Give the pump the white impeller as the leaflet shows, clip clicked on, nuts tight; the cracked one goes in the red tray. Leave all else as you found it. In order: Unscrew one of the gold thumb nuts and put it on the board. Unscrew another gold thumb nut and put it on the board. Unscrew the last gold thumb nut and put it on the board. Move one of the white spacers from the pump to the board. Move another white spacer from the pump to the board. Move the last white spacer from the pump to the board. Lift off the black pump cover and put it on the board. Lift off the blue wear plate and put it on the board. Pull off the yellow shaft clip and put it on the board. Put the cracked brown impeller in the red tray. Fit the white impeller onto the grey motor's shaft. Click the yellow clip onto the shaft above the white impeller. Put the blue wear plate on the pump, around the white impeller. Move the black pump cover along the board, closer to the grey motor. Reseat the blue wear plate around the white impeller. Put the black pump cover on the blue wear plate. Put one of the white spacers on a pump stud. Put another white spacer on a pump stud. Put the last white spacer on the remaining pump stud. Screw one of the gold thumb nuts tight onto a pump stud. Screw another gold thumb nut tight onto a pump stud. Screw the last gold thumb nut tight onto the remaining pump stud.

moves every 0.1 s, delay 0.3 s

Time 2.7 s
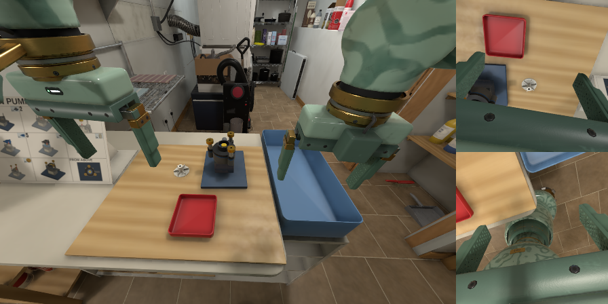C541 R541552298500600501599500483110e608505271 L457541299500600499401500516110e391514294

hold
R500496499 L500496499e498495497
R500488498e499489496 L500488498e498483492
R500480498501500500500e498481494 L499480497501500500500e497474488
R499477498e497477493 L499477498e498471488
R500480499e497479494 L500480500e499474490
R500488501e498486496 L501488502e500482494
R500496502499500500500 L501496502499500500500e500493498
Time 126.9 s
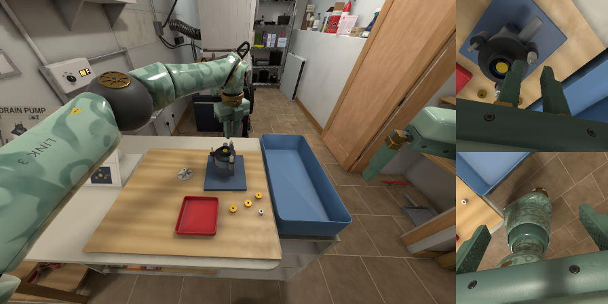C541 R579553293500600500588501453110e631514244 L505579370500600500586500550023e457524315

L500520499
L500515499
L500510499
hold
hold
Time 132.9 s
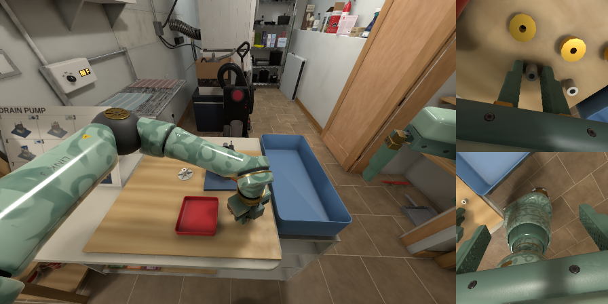C541 R579553293500600500588501453110e631514244 L515617310500600500586500551023e447540318

L500454501
L499445503
L497443510
L494449525
L490459539
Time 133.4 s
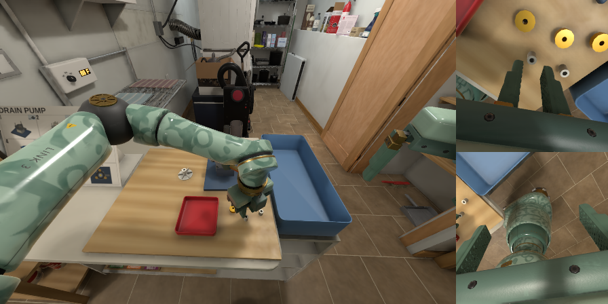C541 R579553293500600500588501453110e631514244 L515603310500600500586500551023e446532318

L486475550500500501500
L484489555501500501500
L485496552
L487499544
L490501534
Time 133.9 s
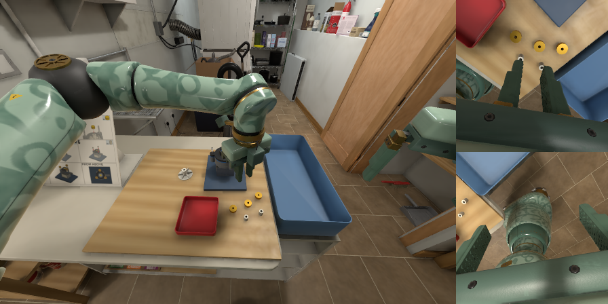C541 R579553293500600501588501453110e631514244 L511580325500600499586501550023e440518316

L493501525
L496500516
L497500509
L499500504
hold
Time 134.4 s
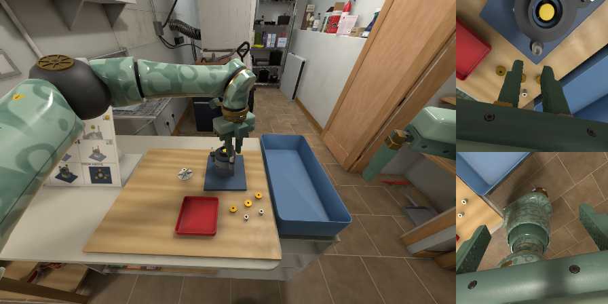C541 R579553293500600501588501453110e631514244 L506579347500600499586500550023e441519316

hold
L500501499
L499508499
L499515499
L500520499
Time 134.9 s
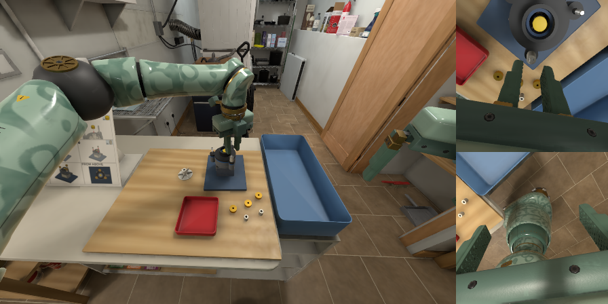C541 R579553293500600500588501453110e631514244 L505579349500600500586500550023e441519316

L500520499
L500515500
L499510500
hold
L500501499
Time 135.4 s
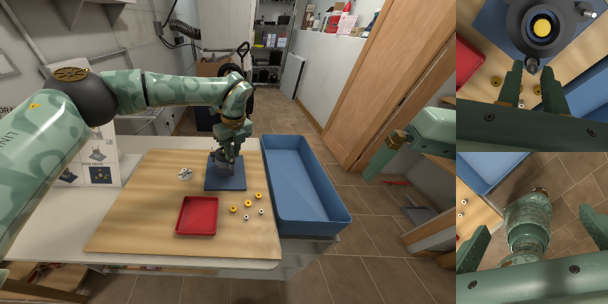C541 R579553293500600500588501453110e631514244 L505588349500600500586500550023e441524317

hold
L500500499500500500486
hold
hold
L500499500
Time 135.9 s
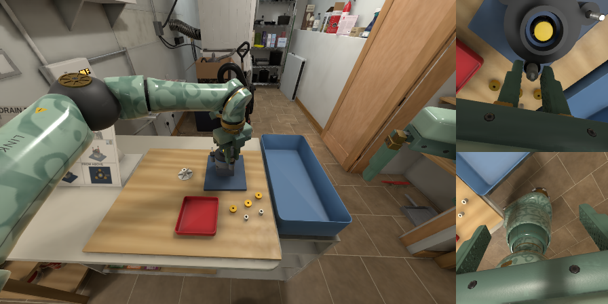C541 R579553293500600500588501453110e631514244 L505590349500600500586500551023e441525317

L500496500
L500489500
L500483499
L500479499
L500480500
L500485500
